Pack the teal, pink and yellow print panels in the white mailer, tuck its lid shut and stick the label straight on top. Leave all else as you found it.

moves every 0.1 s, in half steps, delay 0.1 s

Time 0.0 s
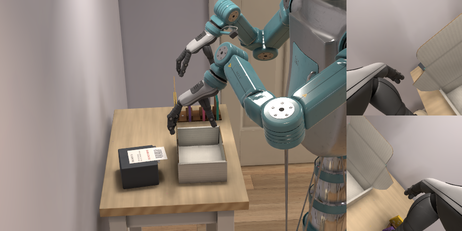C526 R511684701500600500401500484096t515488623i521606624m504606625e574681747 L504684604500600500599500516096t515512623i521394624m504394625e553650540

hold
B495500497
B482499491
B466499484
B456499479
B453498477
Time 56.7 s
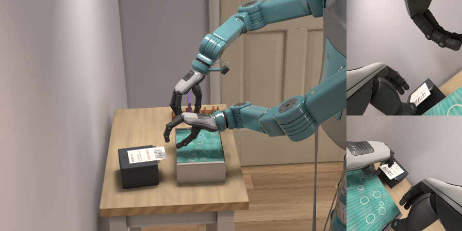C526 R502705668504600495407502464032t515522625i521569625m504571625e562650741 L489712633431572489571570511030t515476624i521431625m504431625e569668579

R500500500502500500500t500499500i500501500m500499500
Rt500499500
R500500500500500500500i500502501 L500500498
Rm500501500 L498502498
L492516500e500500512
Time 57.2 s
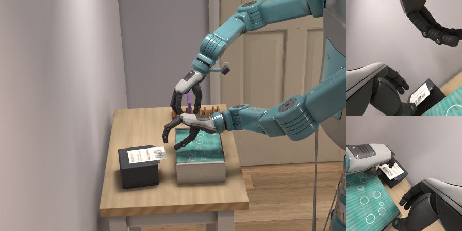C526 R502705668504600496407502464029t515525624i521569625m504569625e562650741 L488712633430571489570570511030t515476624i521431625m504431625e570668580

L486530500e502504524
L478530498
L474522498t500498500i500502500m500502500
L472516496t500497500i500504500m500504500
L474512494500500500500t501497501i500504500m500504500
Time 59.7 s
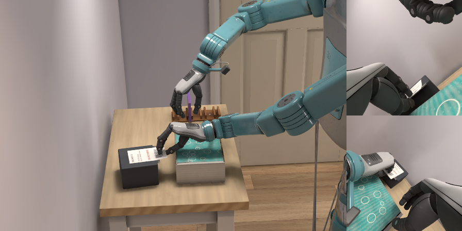C526 R502705668504600496407502464030t515524624i521569626m504570625e562650741 L480718632430571488570571511003t515468624i521450625m504448625e570669588

Lt501492498i499505498
Li499506498m501504498
Lt501491497i499507497m501505498
Lt501490497
L498502498t501489497i499508497
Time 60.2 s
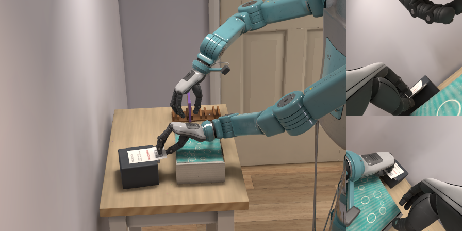C526 R502705668504600496407502464030t515524624i521569626m504570625e562650741 L480718632430571488570571511002t515467624i521451625m504448625e570669588

L500486500500502502500
L502466500500502504500t501488496i499509496m500506497
R500500500 L504452500500504506500t501489496i499512495m500506497
L508444500500506508500t501488496e486478466
L514444504500506510500e486478468
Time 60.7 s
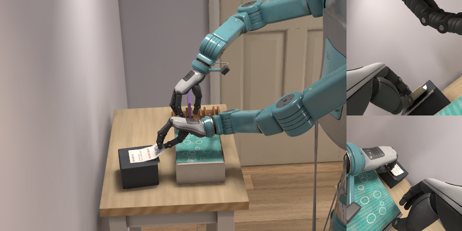C526 R502705668504600496407502464030t515524624i521569626m504570625e562650741 L480712632428569489568573510000t516463623i521452624m504451624e569667583

L522448508500506510500t501486495i498511495m500505498
L538452514498508514500t501484495i497512495
L556454523498510518500t501482494i496512494m501507497
L570468529498510518500t502481493m501508496e504504484
L576482531500508516500t503479492e506510496
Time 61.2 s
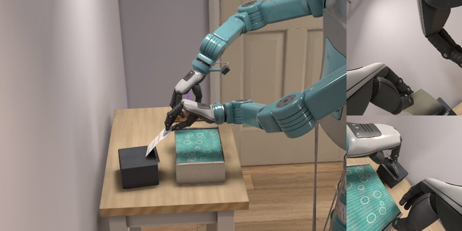C526 R502705668504600496407502464030t515524624i521569626m504570625e562650741 L488698635420559494559580505000t515464624i524456623m504451625e567664575

L578498533500506512500t504477491m500509495e512518506
L578512533500504508500e514526514
L566516529498504506500
L548514521498502504500
L526506510
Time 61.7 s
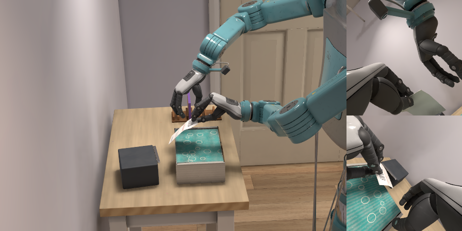C526 R502705668504600496407502464030t515524624i521569626m504570625e562650741 L508697643414551499551586501000t514465624i523457623m503452625e570669576

L510504504500500502500
hold
Lt505477491i496510495
hold
hold
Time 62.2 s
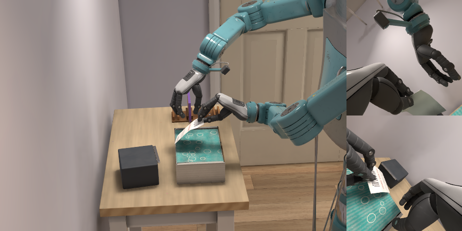C526 R502705668504600496407502464030t515524624i521569626m504570625e562650741 L511698644413550499550587500000t514465624i523456623m503452625e571670577

L506510506502494500500
L510522510504486500500
L512528512506484500500
R500502496 L512528510504486500500e528534534
R500506476 L514528506e528532520
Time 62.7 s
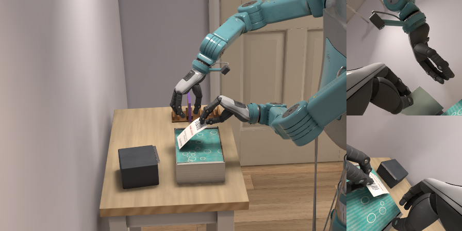C526 R502705668504600496407502464030t515524624i521569626m504570625e562650741 L513702646413550493549587506000t515463624i520454624m503453624e574674582

R501512456 L516530502e522522510
R501516444 L516530500e514514508
R501516442 L516534500
R501516442 L514534500
R499516442 L512534500
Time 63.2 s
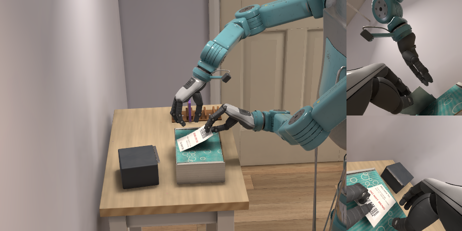C526 R502708658504600496407502464030t515524624i521569626m504570625e559653732 L517710647414550491549587509000t515463624i520454624m503453624e579680586

R501518446e487508452 L510530500
R503522454 L508528500
R504528470 L504516500
R506534486
R504530498
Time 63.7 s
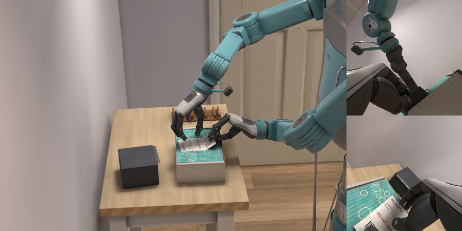C526 R502714645504600496407502464030t515524624i521569626m504570625e556656721 L519717647414550491549587509000t515463624i520454624m503453624e582683588

R504524500 Lt503484494i499511495m502506497
R502520500 Lt501494498i500504498m501502499
R500518500 Lt500501500i500499500m500499500
R502518500m500501501 Lt500501500i500499500m499499500
Lt500502500i500498501m499498500
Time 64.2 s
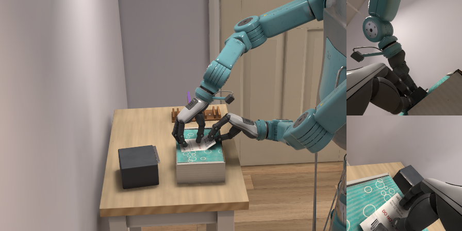C526 R503719644502600495407501464028t515524624i521568625m504568624e557659720 L519717647414550491549587508000t515464624i521453624m503452625e582683588

R504516502m500503502 Lt500502500i500498501m499497500
Ri501503500 Lt500506500i500492501m499493500
Ri501503501m500504503 Lt500508500i500489500m500488500
Lt500508500i500491499
Ri501504501m500505503 Lt500507500i500492499m501494500
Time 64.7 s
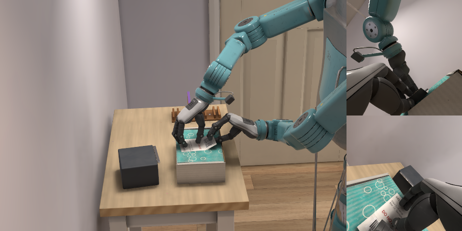C526 R502719644502600495407500464028t515524624i521568625m504567624e557659720 L519717647414550491549587509008t515469624i521446627m502445625e582683588

L498504500t500507501m502498501
Rm500506503
Ri500504501m500506503 L500506500500498498500t501508501
Rm500507503
L500506500500500500500t501508501
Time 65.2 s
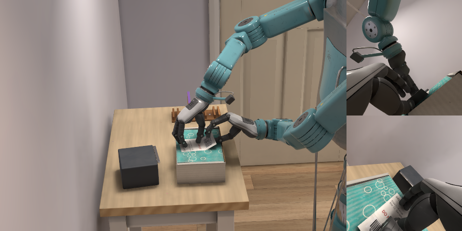C526 R503719644502600495407500464029t515524624i522569625m504567624e557659720 L519716647414550490549587509017t515471624i521439625m504439626e582683588

R498502500500500500500m500507504
Rm500507504 Lt501509502
Rm500507503
Ri500498499 Lt501510502
R498502500500500500500
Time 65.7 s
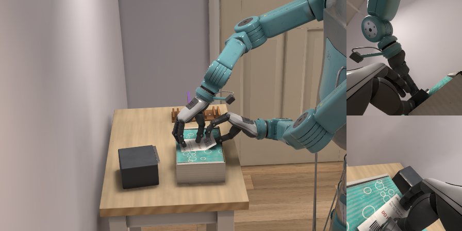C526 R502718644501600495407499465031t515524624i521572626m504569626e557659720 L519716647414550491549586509018t515471624i521439625m504439626e582683588

hold
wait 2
Rm500504500
R498500500500500500500
Rm500503500 Lt501510501
Rm501501500
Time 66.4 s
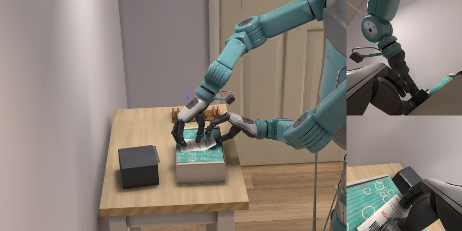C526 R502718644500600495406499465032t515524624i521570625m504573627e557659720 L519716647414550491549587509018t515472624i521439625m504439626e582683588

Rm501499499
R500506502t500498500i500502500 Lt502515500i501496500m500496500
R504514504m499498499 L500504500t502516500
R506520504498500502500 L500502500t502516501
R506520504496500504500m499498500 L502502500t501515501i500499500
R506518506496502506500 L506502502t501515501
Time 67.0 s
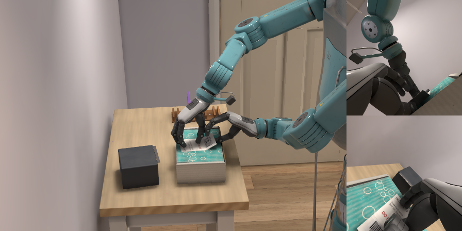C526 R502719644499600494407497464034t515523624i521571625m504573625e558660721 L518715646414550491549587509025t516476624i521435625m504435626e582683588

R506518506498502506500t500502500i500499500m500500501 L510502502t500513500
Rt500505500i499497500m500499500 L520502502i500497501e514514494
R502518504500500502500t500498501i499500500 L534504500i500498500e526524488
Ri500501500 L542504501t499508501e534528486
Rt500495501 L544504499t499507501e536526486
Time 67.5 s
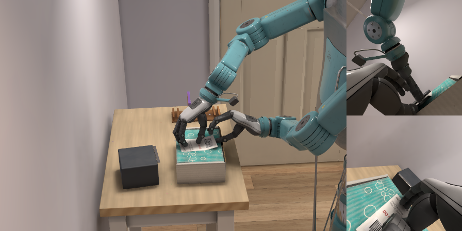C526 R503719644495600492407492465030t515525624i521570625m504571625e559661723 L523714647414550491549587509030t517480624i521434626m504435626e584685586

L540500488500502496500t498507501e534524474
L536490466500504492500t496507501e525514444
R500516506t498503500 L527478442498504488500
R498506504t497503500 L507472428498506488500t498498500i500501500
R500494506t497503500 L497472426500506488500t500501499i500492500m500492499
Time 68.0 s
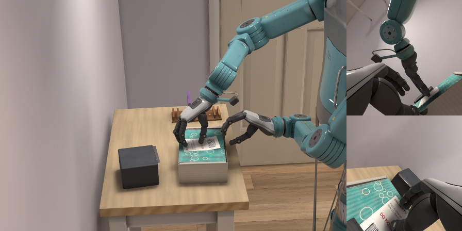C526 R503718644495600492407493465037t517519625i521572625m504571625e559661722 L532712640416554492553584508035t515484625i521434625m504435626e591689575

R508484504t497504500 L497472424500506486500t500506499i500487500m500486500e497468410
R522480500t499502500 L495468424498506484500t500505499e497460412
R536488500t501501500 L489466426498506484500t500502500i500493500e499454416
R542500503 L481466428498504484500t501498500e503450420
R532508500 L479466430500504482500e505444424
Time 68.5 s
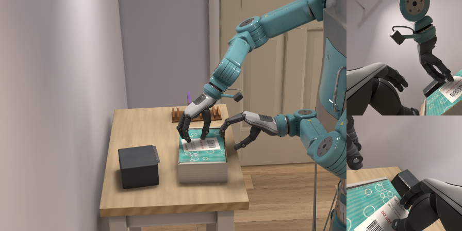C526 R507715645494600492407492465034t514522625i521572625m504571625e560661725 L531705620424565496565576504051t515488624i521422625m504422626e590680551

R518514500 L479466436500506484500
R506518500 L483472448500504488500
R502520500500500500500 L488482464500502490500
R500518500
R500518500
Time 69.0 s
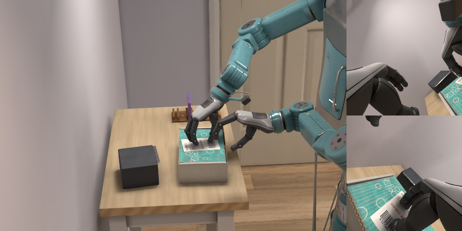C526 R512719645494599492407492465034t515522625i521572625m504571625e562663726 L526697605433574499574567501050t515486624i521421625m504421626e593667535

Rt501500500
L498502498
hold
hold
Rt502500500
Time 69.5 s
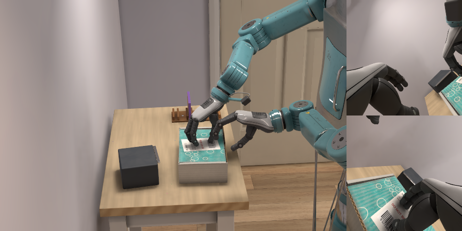C526 R512719645494600492407492465034t514522624i521572625m504571625e562663726 L527697605433574499574567501050t515486624i521421625m504421626e593667534

hold
R500508502t502494500i500505500m500505500
R500484506t503487500i500510500m500511500
R502456514t502482500i500512500m500512500e494476522
R506438534t500488500e495464542
R511440554t499497500m500504500
R513444570
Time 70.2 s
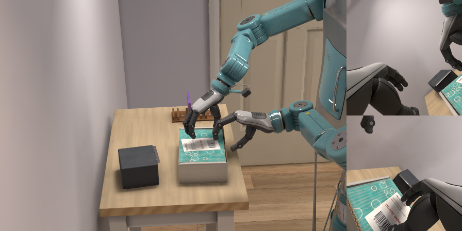C526 R513711648494600492407492465060t516508624i521583625m504583625e561659731 L526697605433574499574567501050t515486624i521421625m504421626e593667534

R515446576
R515448578t499501500
R513454572
R509464556
R508478536
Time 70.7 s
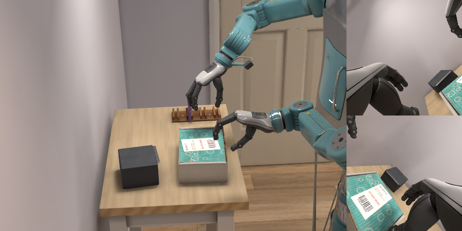C526 R516697668494599492407491465060t515509624i521584625m504584625e568650749 L526697605433574499574567501050t515486624i521421625m504421626e593667534

R504490516
R500498504e500490504
hold
hold
hold
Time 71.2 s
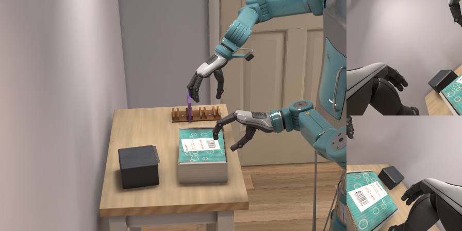C526 R517694672494599492407491465060t515509624i521584625m504584625e570647754 L526697605433574499574567501050t515486624i521421625m504421626e593667534

hold
hold
hold
R502500500
hold
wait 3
